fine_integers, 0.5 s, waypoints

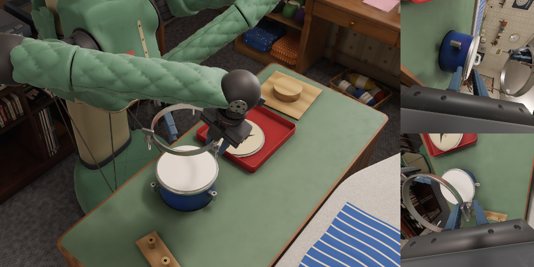R 752 -332 1114, -26 1 -97, 96 -4 -26, 28. L 548 -257 961, 82 -52 -24, 20 -13 97, 24. Base. Camera 1177 -961 1926, -42 56 -71, 79 61 1
75232,-33201,111359,-21196,-20334,2675,2778,54849,-25736,96142,16353,9026,7093,2411,0,0,0

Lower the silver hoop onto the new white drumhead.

75204,-33321,104994,-21192,-20331,2639,33,53775,-28605,97971,15894,11297,8329,1211,0,12,7
